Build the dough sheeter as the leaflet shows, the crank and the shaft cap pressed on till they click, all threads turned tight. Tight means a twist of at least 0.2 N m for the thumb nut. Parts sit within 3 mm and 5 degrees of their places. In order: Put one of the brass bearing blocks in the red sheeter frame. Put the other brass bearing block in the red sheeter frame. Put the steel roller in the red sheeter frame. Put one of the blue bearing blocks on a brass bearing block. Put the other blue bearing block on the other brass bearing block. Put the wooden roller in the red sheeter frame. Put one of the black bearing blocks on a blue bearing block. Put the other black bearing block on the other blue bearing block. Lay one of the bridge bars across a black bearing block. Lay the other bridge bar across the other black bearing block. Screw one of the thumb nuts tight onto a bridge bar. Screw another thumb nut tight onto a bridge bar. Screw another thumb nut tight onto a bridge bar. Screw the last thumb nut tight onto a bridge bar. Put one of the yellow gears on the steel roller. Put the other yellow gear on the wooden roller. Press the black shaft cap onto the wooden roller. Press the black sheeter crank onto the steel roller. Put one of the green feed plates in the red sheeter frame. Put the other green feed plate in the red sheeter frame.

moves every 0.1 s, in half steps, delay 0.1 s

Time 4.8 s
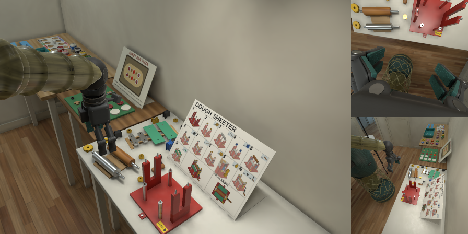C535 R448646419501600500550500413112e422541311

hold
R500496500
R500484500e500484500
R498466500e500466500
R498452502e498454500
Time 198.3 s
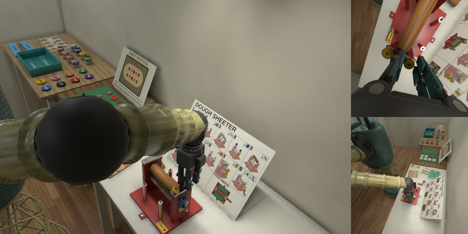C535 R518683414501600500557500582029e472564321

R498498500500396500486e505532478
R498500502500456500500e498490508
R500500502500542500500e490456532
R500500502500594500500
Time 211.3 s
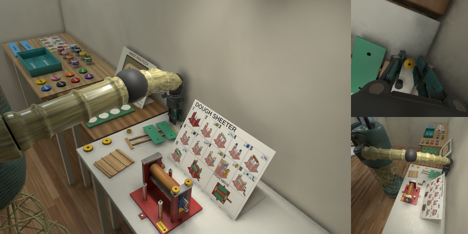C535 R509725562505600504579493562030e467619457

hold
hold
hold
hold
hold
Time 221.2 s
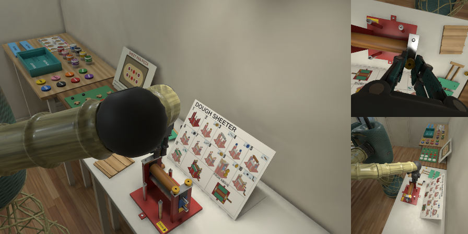C535 R491683450494600496449500586020e485572344

R498506500494588498500e491474518
R498506500492606498500
R496506500490608495500e487464527
R496506500488610495500
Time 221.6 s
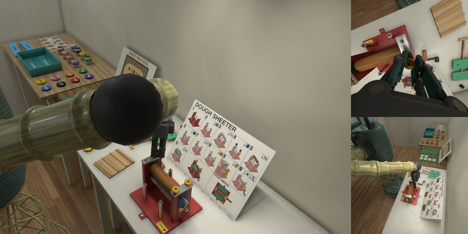C535 R491683449493600498508503600020e483567346

R496506500488612497500
R498506500488614497500e482456543
R498506500488614497500
R498506500490614499500
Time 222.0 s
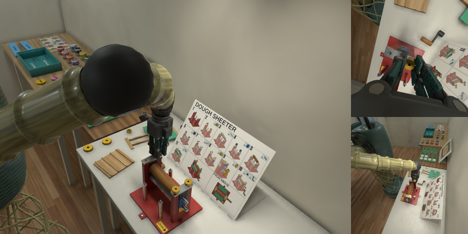C535 R491683449494600497578506562020e479558353

R496506500490614499500e473450553
R496506500488614497500
R496506500488614497500e469450564
R496506500490614497500
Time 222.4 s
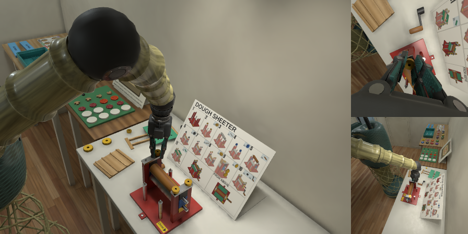C535 R491683449494600497599505484020e472547363

R496506500492614498500
R496506500490614497500e458456574
R496506500490616497500
R496506500490614497500
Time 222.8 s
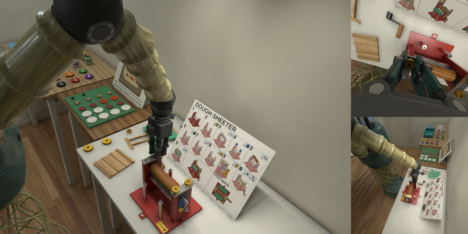C535 R491683450494600497554501416020e464536376

R496506500490614497500
R496506500488614497500e451472588
R496506500488608497510
R496504500494538500508
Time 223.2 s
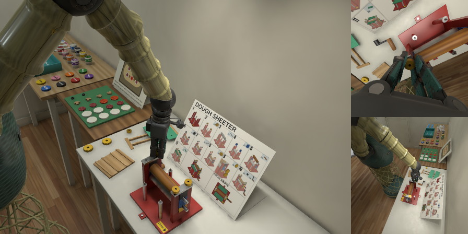C535 R491683450494600498465496406021e452528396

R496504500500450502500
R502500498506402502500e543524436
R502500496508390504500
R500500500508390504500e550538423
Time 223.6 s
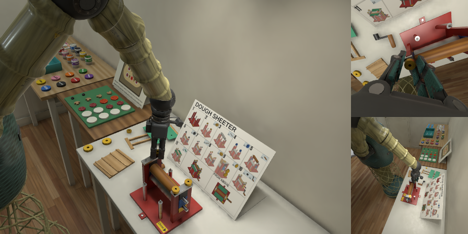C535 R491683450494600497510498401028e456530390

R496500502508388502500
R496500502508388502500e546546426
R500498500508388504500
R502500500508390504500
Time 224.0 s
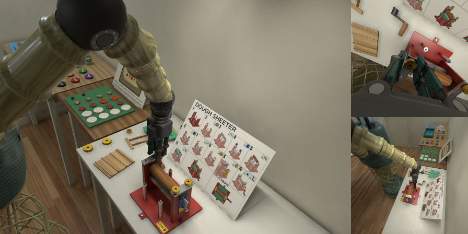C535 R490683449494600496586504449028e468541370

R500502502508388504500e541554438
R498500502508388504500
R498500500508388504500e533554446
R500500500510388505500
